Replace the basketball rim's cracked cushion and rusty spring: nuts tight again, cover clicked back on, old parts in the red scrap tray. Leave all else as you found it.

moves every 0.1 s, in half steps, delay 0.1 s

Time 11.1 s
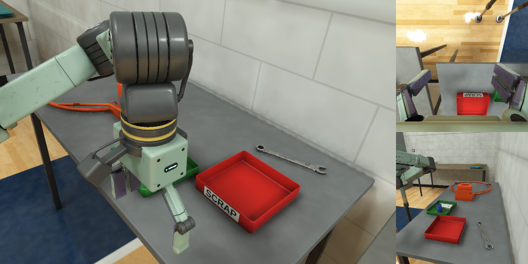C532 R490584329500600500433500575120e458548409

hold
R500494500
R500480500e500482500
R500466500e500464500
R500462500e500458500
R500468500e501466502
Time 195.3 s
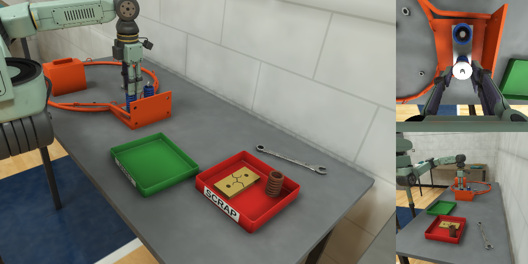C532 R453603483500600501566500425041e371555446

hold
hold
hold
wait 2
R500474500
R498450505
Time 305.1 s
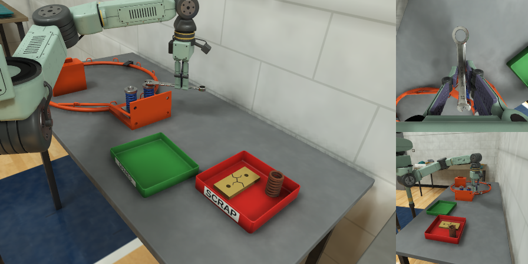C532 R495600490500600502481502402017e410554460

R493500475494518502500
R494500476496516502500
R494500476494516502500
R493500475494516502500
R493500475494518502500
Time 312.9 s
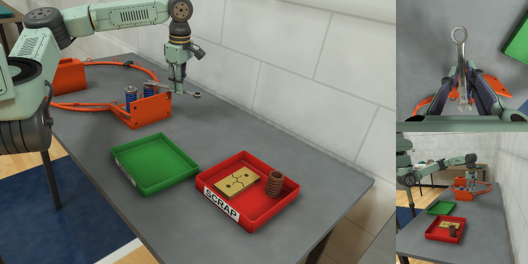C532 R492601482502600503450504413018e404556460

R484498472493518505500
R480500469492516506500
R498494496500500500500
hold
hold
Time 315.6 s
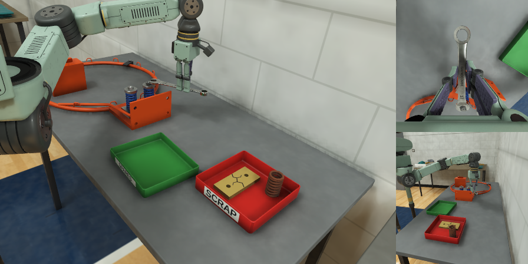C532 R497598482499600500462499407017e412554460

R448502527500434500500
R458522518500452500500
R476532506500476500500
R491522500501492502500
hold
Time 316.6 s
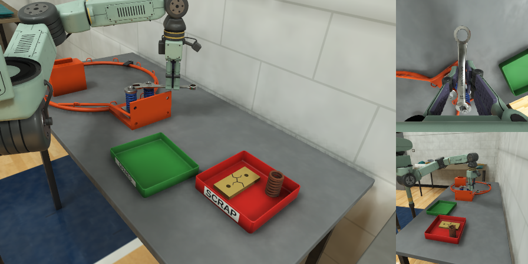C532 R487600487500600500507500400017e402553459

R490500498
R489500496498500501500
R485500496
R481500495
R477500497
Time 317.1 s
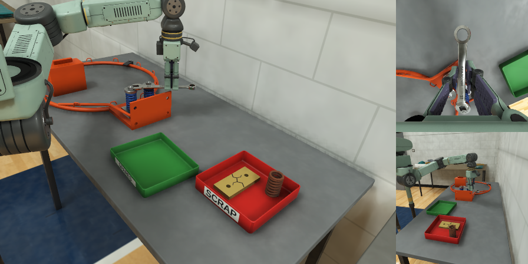C532 R486600487502600500508500400017e400553458

R499498503499496503500
hold
hold
hold
hold
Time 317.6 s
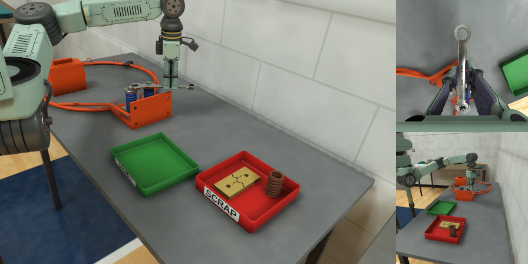C532 R485600487501600500509500400017e400553458

hold
R503500503
R506500504499498503500
R508500503
R510500502
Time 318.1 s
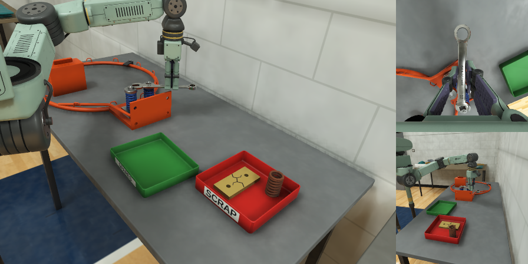C532 R486600487500600500510500400017e401553458

R506500504
hold
hold
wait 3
R502498499
hold
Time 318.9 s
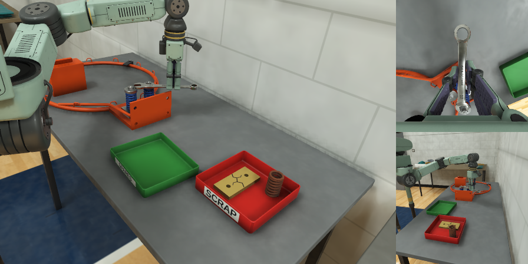C532 R487600488500600500510500400017e403553459

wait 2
R499500498
R496502495
R493502494
R492502497
R490502498500498500500
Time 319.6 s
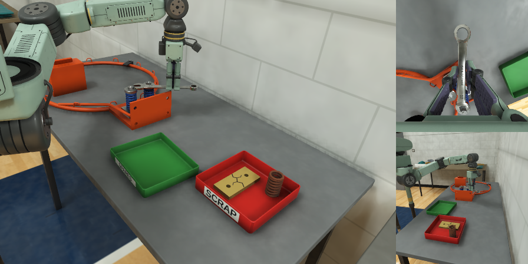C532 R487601487500600500510500400017e402553459

R490500498
R489500496
R487500495
R482500495
R487498495500498500500
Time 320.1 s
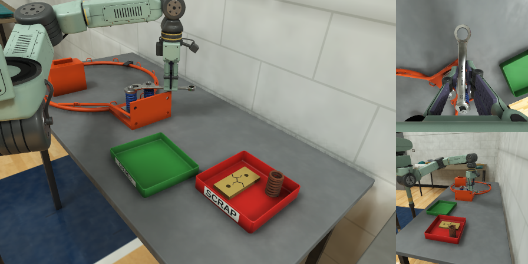C532 R484601487500600500509500400017e400553458

R489498496
R489498496
hold
R497498499
hold
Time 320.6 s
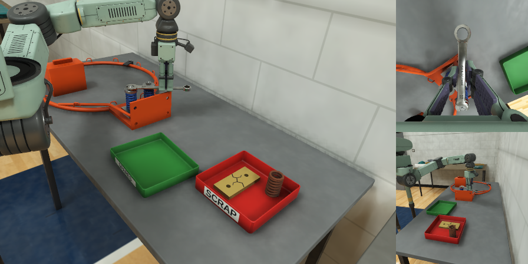C532 R481601486500600500510500400017e397553457

hold
R500500485500512500500
R501500471500526500500
R500500465498532501500
R496498460498536501500
R495498459498538501500
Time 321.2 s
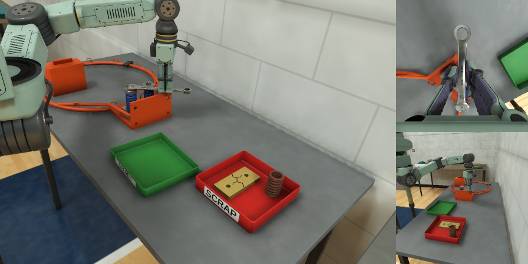C532 R481601482500600501495501400017e395554457

R491498460498538501500
R490498461496538502500
R487500460496538502500
R484500459496538502500
R483498460496538502500
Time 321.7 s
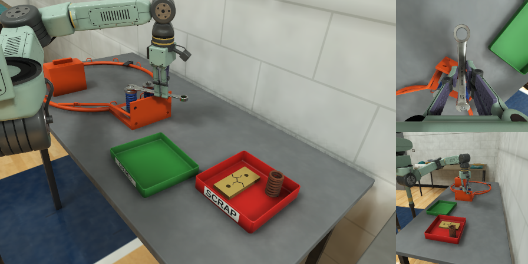C532 R480601473501600501464501407017e392555456

R479498461496540502500
R477498462497540503500e478492490
R473498464497540503500e473476483
R472500464497538503500e474484485
R470500467497538503500
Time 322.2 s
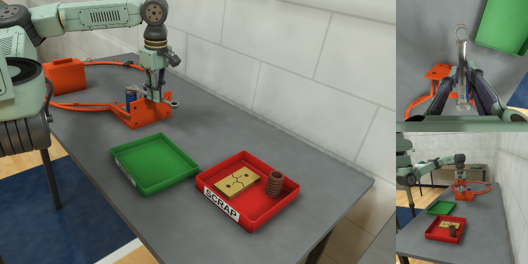C532 R476601465501600501436502423017e386554454

R469500468497540503500
R465498469497540503500
R464498472497540503500e471496484
R460498474497540503500e468482477
R461500475498540505500e470490480
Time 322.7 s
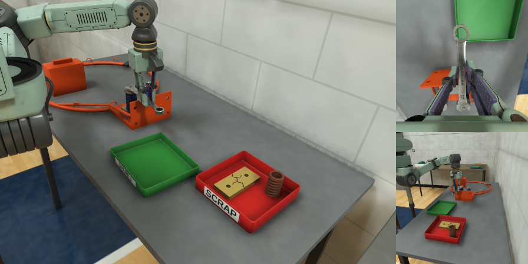C532 R469601459502600501416502446017e379555450

R471500484498526505500e485500491
R482500488496514506500
hold
hold
hold
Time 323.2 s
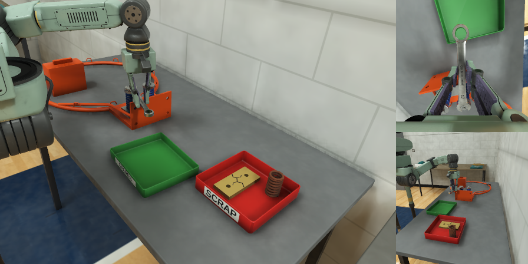C532 R465601457502600501408503460017e375554448

R485500491498510505500
R481498491498514505500
R480498489498516505500
R480500489498516505500
R478500490498516505500
R478500490498516505500
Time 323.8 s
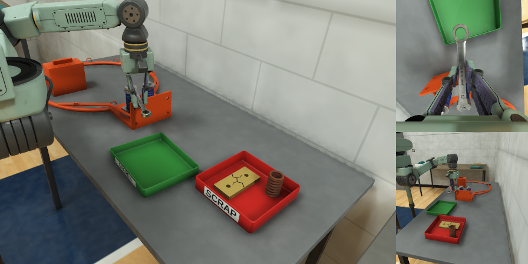C532 R464601456502600501406502465017e374555447

R479500492498514505500
R479500492498514505500
R479500492498516505500
R479500492498516505500
R477500492498516505500
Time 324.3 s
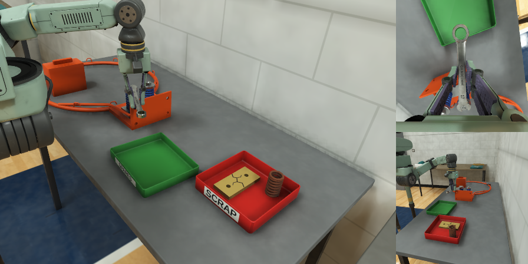C532 R462601455503600501404503471017e372556447

R477500492498516505500
R477500492498516505500e490492491
R477500492498516505500e490480487
R477500492499516507500e490478487
R477500492499514507500e491484489
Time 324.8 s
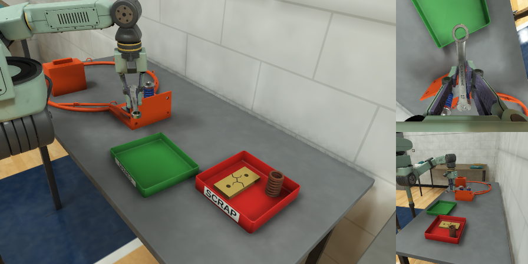C532 R460601455503600501402503479017e370555445

R477500492499514507500e492492492
R475500493499516507500e491498493
R476500495499516507500
R476500495499516507500
R476500495499516507500
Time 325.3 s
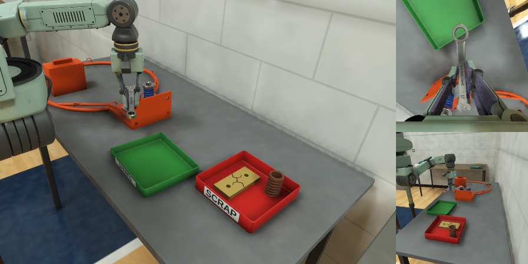C532 R458601454503600500401503486017e368554443

R476500495501516506500
R476500495501516506500
R476500495499516507500
R474500496499516507500
R474500496499516507500
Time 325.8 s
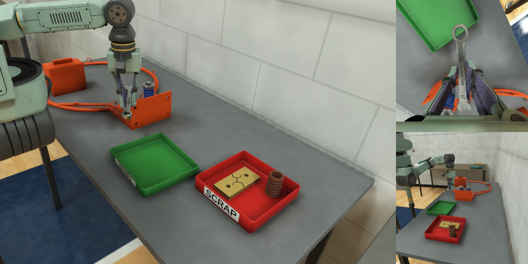C532 R456601454503600500400503493017e366555442

R474500496499516507500
R475500498501516506500
R475500498501516506500
R473500499499516507500
R473500499499516507500e492492491
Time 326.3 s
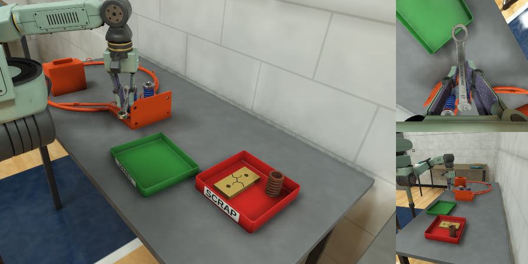C532 R454601454503600500400503500018e364557441

R473500499499516507500e487482486
R473500499499516507500e489480485
R497498499500500500500e500500500
hold
hold
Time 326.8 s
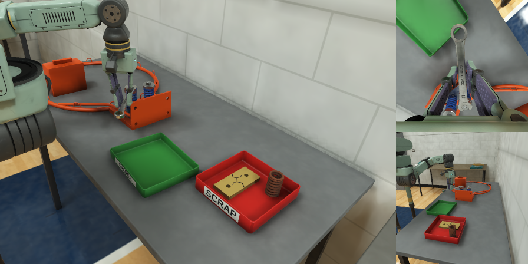C532 R453601454504600500400504504018e363555439

hold
hold
hold
hold
R498498501499502503500
R501498502500498504500
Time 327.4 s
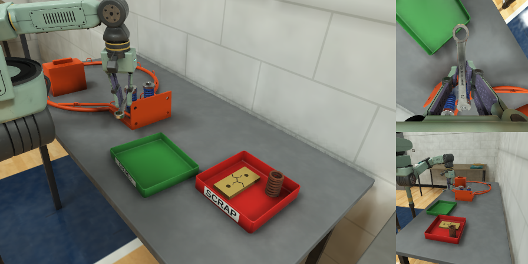C532 R453601454504600500400504502017e363555439

R505498502501496506500
R508498503501492506500
R509498500502494504500
R505498496503498501500
R505498491
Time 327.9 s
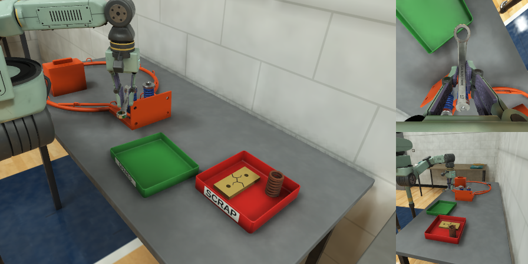C532 R455601454499600500400499496017e366552441

R504498489
R504498489
R504498489
hold
hold
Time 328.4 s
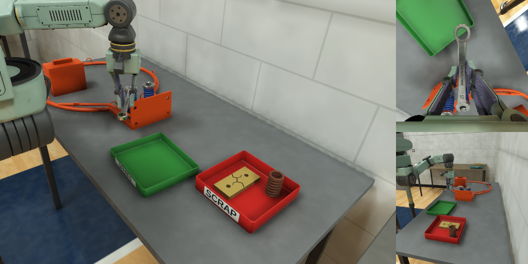C532 R456600451499600500400499496017e367551441

R502498499
R503498492
R505494487500500500500
R516478487500492500500
R531466486500476500500
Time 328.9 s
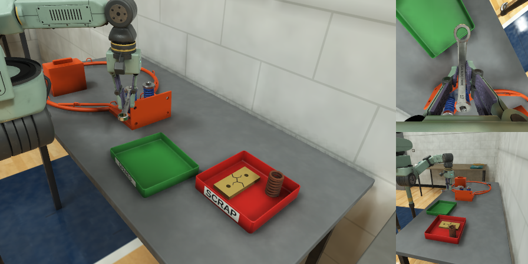C532 R457599449499600500400499495017e367551441

R554480488500450500500
R572500491500430500500e568472532
R584510492500420500500e579492542
R584512492502418499500e581502541
R581512491502418499500e580512539
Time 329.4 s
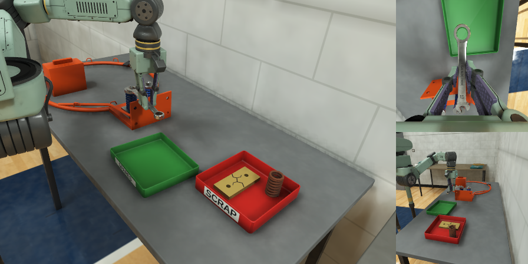C532 R475597446499600499419499441017e383543448

R581512491501420497500e578504529
R586512491501418497500e584508527
R583510490502418499500e580502520
R583512490500416500500e583500514
R581510491502418499500e582510513
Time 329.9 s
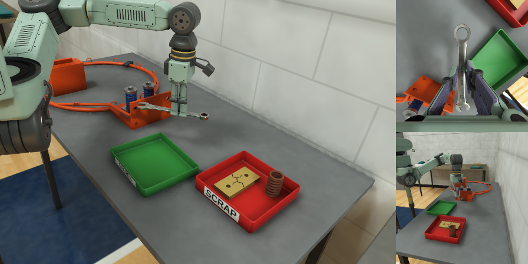C532 R498601444499600499484499401017e406544457

R581510491502420499500
R584510492501418497500e581508502
R584510492501418497500e579516501
R583512490500416500500e582506493
R581512491500418500500
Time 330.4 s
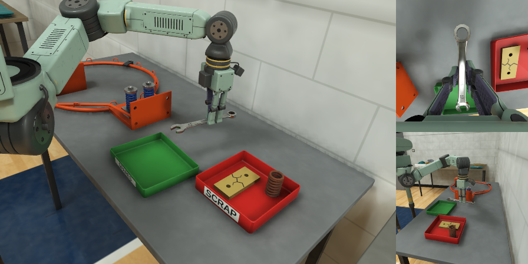C532 R521604441500600499559499419017e430547458

R583510490502418499500
R584510492502418499500
R582510493501420497500
R584510492501418497500
R582510493502418499500
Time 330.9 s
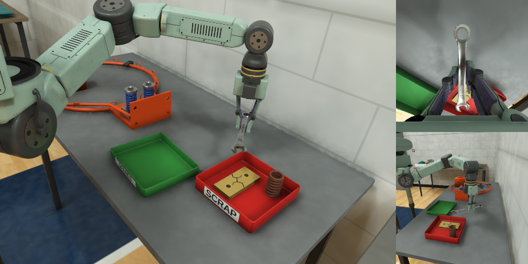C532 R544607439500600499599500483017e452545452

R584510492502418499500
R584510492501418497500
R581510491501418497500
R579514492499418498500
R561528495500422500500
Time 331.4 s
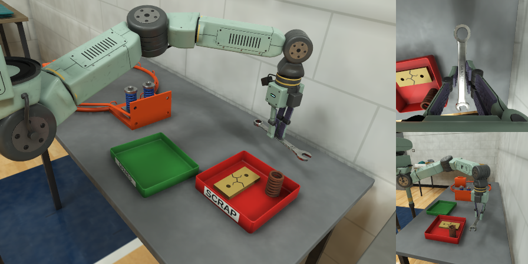C532 R566611436500600500582500558017e474547441

R539542499502428499500
R518554501501458497500
R504562500
R500552500499498498500
R498538501
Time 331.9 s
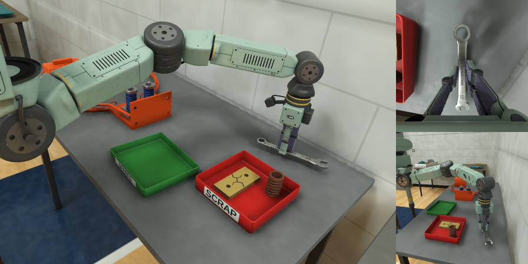C532 R574624436500600500551500586017e484555435

R498520501
R498510501500500500521
R501502502
hold
R500500500
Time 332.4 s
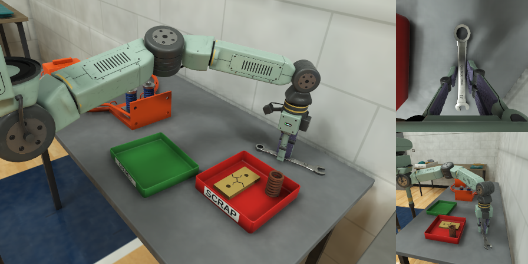C532 R574628436500600500551500586025e484557435

hold
hold
hold
hold
R500474500
R494446502500502500497
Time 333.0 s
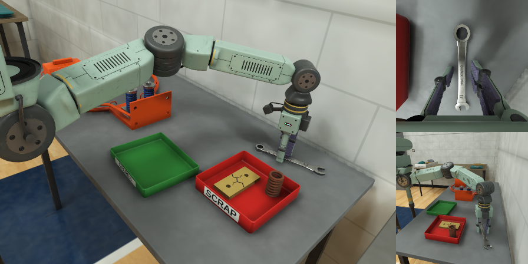C532 R574628436500600500551500586038e484557435

R471434515500512500500
R444442526500524500500
R423460538500528500500
R412474543499526503500e415460545
R404480546499526503500e410480550
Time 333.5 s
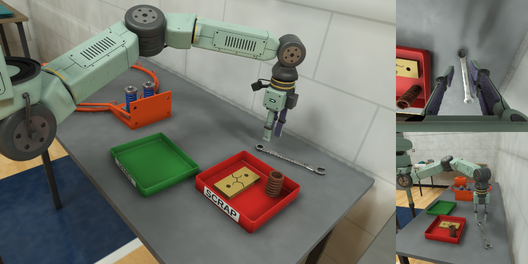C532 R560614442501600501565499576035e472548442

R406480545498526501500e409498551
R403482548498528501500e406512549
R406482545499526503500e408514540
R405482548501526502500e407508532
R405480548500526500500e407494521
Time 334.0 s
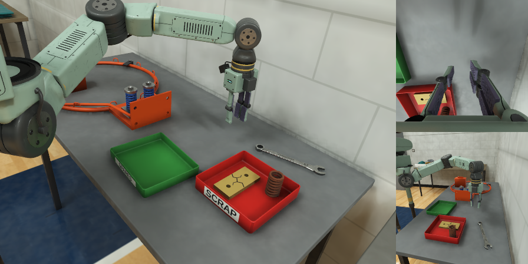C532 R534608455501600500582499558035e446546455

R405480548498526501500e408492514
R404480546499526503500e412494508
R404482546499526503500e412498503
R408482544501526502500e417500499
R407480547501526502500
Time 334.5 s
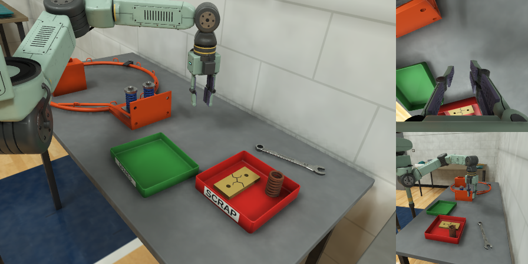C532 R508603467501600500594499535035e420545458

R409480546498526501500
R405480548498526501500
R406482545501526502500
R406484545501526502500
R404484546501526502500
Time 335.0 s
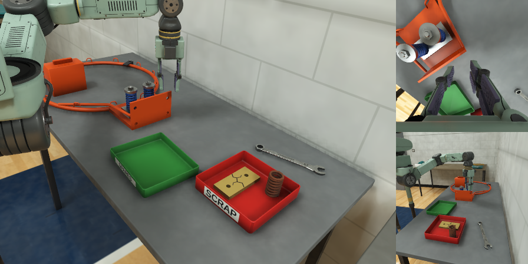C532 R482597480501600500599499511035e397546455

R403488548500526500500
R405492548498526501500e441504475
R404496546499526503500
R404496546501526502500
R405496548500526500500
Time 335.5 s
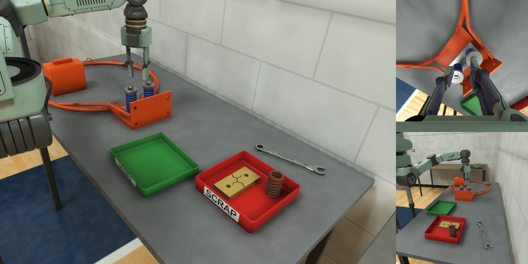C532 R455595493501600500599499486035e379548448

R405494548500526500500
R404494546501526502500
R404494546501528502500
R404496546501528502500
R407496547501526502500
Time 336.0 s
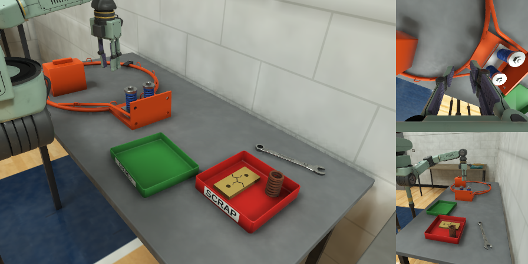C532 R428593505501600500592499461035e368551442

R405496548500526500500
R402496547500526500500
R404496546501526502500e493484488
R407494547503526501500e499480494
R405492548503526501500
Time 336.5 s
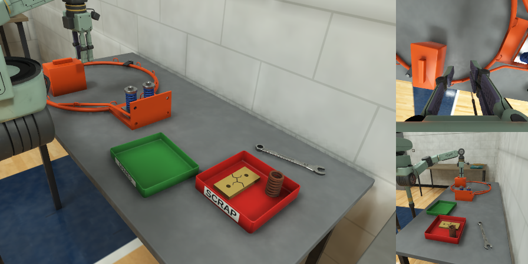C532 R402592518501600499580499440035e364552439

R406496545501526502500
R421496539501522502500
R441496530503518501500
R467498519
R492500508501504502500
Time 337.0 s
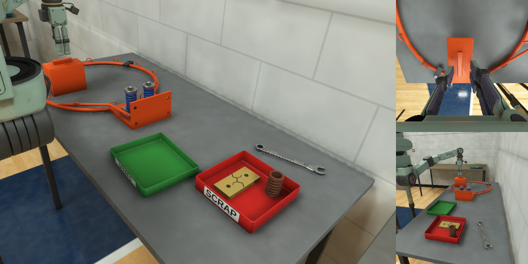C532 R380591528501600500566499425035e367552441

R503500501
hold
R500502500
R503522501
R503542501500498500500
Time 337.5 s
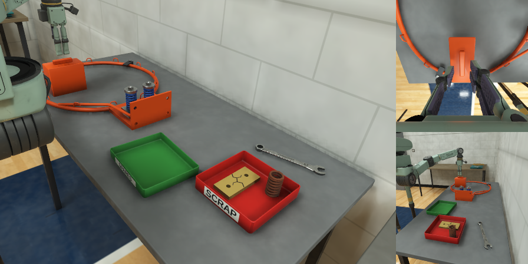C532 R380591528500600500566500424035e367552442

R503542501
R500530500
R500516500
R500508500
R500504500
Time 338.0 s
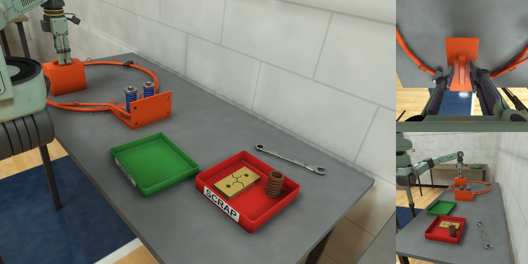C532 R381600529500600500566500425035e365556441

R499502498500500500465
hold
hold
hold
hold
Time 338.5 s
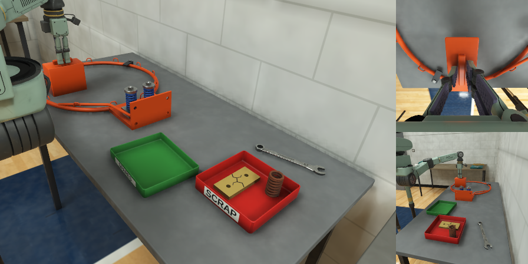C532 R380600528500600500566500425015e365556441

hold
hold
hold
hold
hold
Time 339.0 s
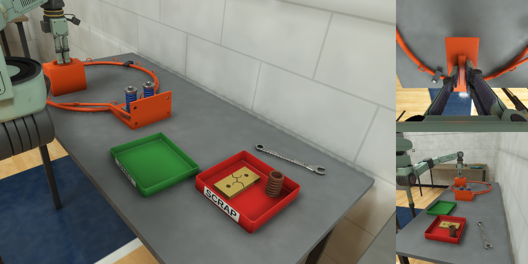C532 R380600528500600500566500425013e365556441

R500456500
R504414498
R525410487
R551432476
R570454465
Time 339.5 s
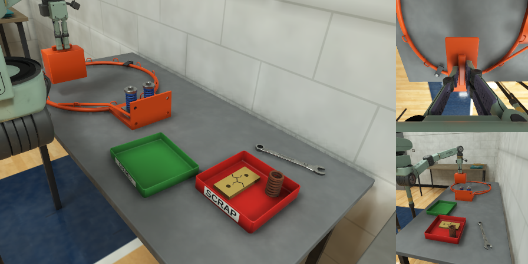C532 R384584526500600500566500425013e368549441

R580468459
R587472454
R587472454
R585474455
R586474456
